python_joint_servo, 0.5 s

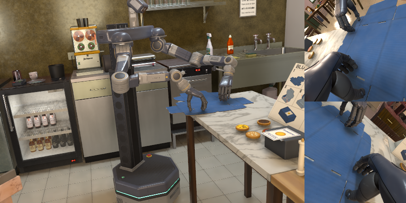R joints 54 64 -93 94 62 -52 3, 524 -154 842, 0 0 -100, 79 61 0, 53, tips 15 13 125, 21 81 125, 4 81 125, -12 81 122, -28 84 109. L joints 18 67 -63 41 91 -77 -76, 605 86 846, 0 0 -100, -2 100 0, 53, tips 15 -13 125, 21 -81 125, 5 -81 125, -12 -81 122, -27 -83 109. Torso joints 557. Base. Camera 1131 -1536 1335, -53 80 -28, 85 53 -8
right.servo_j([0.950, 1.124, -1.624, 1.633, 1.089, -0.900, 0.048])
right.gripper.move(0.053)
right.move_thumb(0.015, 0.013, 0.125)
right.move_index(0.021, 0.081, 0.125)
right.move_middle(0.004, 0.081, 0.125)
right.move_ring(-0.012, 0.081, 0.122)
right.move_little(-0.028, 0.084, 0.109)
left.servo_j([0.309, 1.165, -1.098, 0.712, 1.584, -1.350, -1.324])
left.gripper.move(0.053)
left.move_thumb(0.015, -0.013, 0.125)
left.move_index(0.021, -0.081, 0.125)
left.move_middle(0.005, -0.081, 0.125)
left.move_ring(-0.012, -0.081, 0.122)
left.move_little(-0.027, -0.083, 0.109)
torso.move(0.557)
base.move(0.000, 0.000, 0.000)

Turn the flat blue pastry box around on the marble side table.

right.servo_j([0.945, 1.115, -1.651, 1.607, 1.087, -0.868, 0.039])
right.move_thumb(0.015, 0.013, 0.124)
right.move_index(0.021, 0.082, 0.125)
right.move_ring(-0.012, 0.082, 0.122)
right.move_little(-0.028, 0.083, 0.109)
left.servo_j([0.286, 1.151, -1.096, 0.663, 1.582, -1.327, -1.366])
left.move_thumb(0.015, -0.012, 0.124)
left.move_middle(0.004, -0.081, 0.125)
